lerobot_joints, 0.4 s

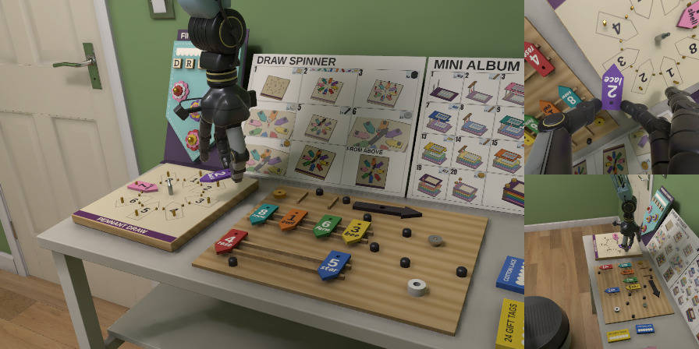R joints 10 70 -4 90 16 20 -70, 731 -147 93, 2 2 -100, 72 69 3, 30, tips 0 -28 175, 30 98 175, 0 25 178, -30 95 176. Torso joints 817. Camera -135 -589 495, 84 36 -40, 36 -93 -8
{"j1.pos": 9.9, "j2.pos": 69.9, "j3.pos": -4.1, "j4.pos": 90.1, "j5.pos": 15.5, "j6.pos": 19.8, "j7.pos": -69.9, "grip.pos": 20, "thumb_x.pos": 0.0, "thumb_y.pos": -28.4, "thumb_z.pos": 175.5, "index_x.pos": 30.3, "index_y.pos": 97.5, "index_z.pos": 175.5, "middle_x.pos": 0.0, "middle_y.pos": 24.6, "middle_z.pos": 177.5, "ring_x.pos": -30.3, "ring_y.pos": 95.1, "ring_z.pos": 175.8, "t1.pos": 816.5}

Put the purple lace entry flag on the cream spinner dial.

{"j1.pos": 2.9, "j2.pos": 74.7, "j3.pos": -7.4, "j4.pos": 83.1, "j5.pos": 22.0, "j6.pos": 22.1, "j7.pos": -59.7, "grip.pos": 10, "thumb_x.pos": 0.0, "thumb_y.pos": -23.9, "thumb_z.pos": 174.3, "index_x.pos": 30.3, "index_y.pos": 97.8, "index_z.pos": 175.4, "middle_x.pos": 0.0, "middle_y.pos": 16.9, "middle_z.pos": 175.5, "ring_x.pos": -30.3, "ring_y.pos": 94.9, "ring_z.pos": 175.9, "t1.pos": 816.8}
